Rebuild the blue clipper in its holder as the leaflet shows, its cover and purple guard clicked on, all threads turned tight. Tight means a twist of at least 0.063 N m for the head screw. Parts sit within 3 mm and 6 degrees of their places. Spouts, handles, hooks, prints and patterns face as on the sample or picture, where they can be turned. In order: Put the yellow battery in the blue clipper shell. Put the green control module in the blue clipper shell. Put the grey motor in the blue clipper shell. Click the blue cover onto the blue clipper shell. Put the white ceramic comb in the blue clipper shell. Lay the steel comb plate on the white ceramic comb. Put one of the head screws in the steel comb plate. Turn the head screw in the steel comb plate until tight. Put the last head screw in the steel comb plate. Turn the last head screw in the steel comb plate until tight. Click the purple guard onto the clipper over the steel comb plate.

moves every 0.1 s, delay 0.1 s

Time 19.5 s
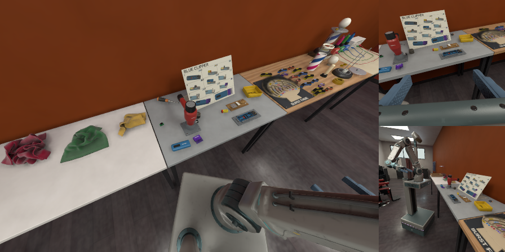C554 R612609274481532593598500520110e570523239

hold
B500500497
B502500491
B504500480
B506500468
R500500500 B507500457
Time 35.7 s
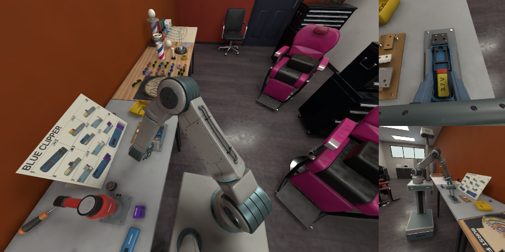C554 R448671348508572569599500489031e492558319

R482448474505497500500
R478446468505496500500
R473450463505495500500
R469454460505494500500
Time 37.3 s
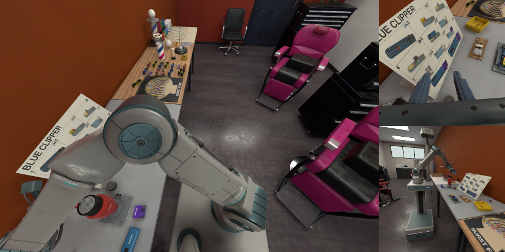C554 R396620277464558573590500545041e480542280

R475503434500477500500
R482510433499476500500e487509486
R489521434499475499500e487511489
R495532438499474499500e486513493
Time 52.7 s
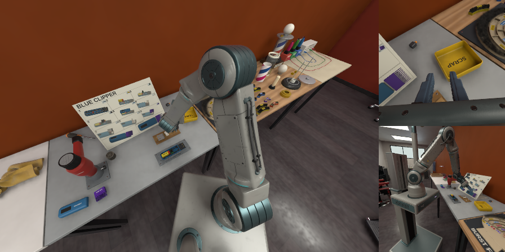C554 R481648378508564576599500490027e520536313

R501500500 B500500527
R501500500 B500500516
R502500501 B501500507
B505500510
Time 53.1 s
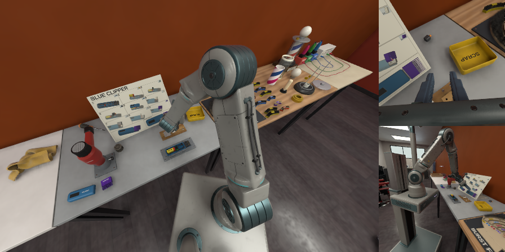C554 R481648378508564576599500490027e520536313

B512500524
R499500500 B520501543
B528501558
R498500499 B533502568
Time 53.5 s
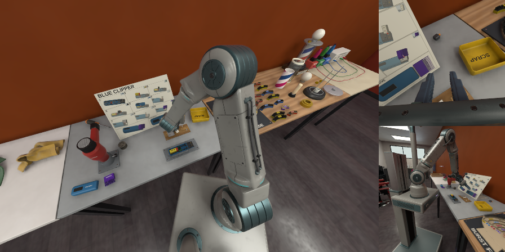C554 R481648378508564576599500490027e521536312

B537502574
B538503579
B538503578
B535503573
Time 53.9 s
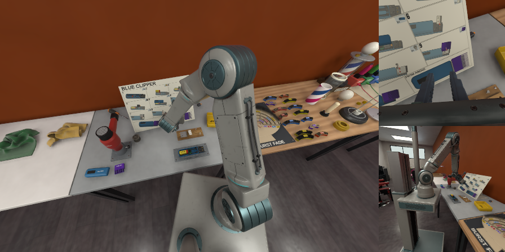C554 R481648378508564576599500490027e521536311

B531502563
B525501550
B518501536
R501500500 B510501521
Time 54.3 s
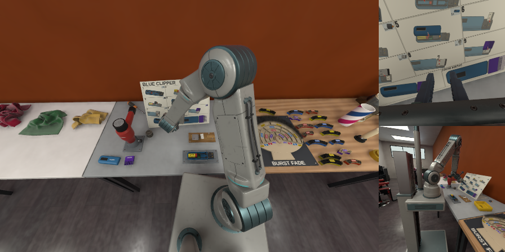C554 R481648378508564576599500490027e520536312

hold
R502500500
hold
hold
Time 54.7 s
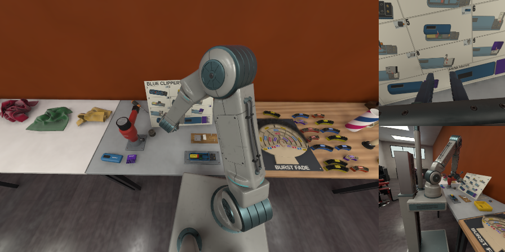C554 R481648378508564576599500490027e519536313

hold
R500499500
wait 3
R507496503499497500500 B500500500
R515491506497493500500
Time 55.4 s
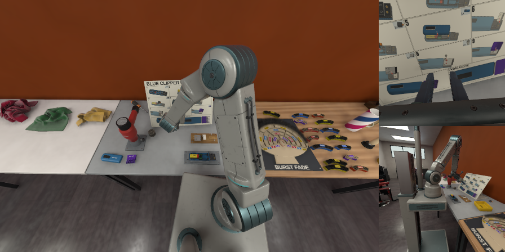C554 R481648378508564576599500490027e520536313

R528483511494488500500
R538478514492483500500
R546474516491479499500
R552474516490476498500
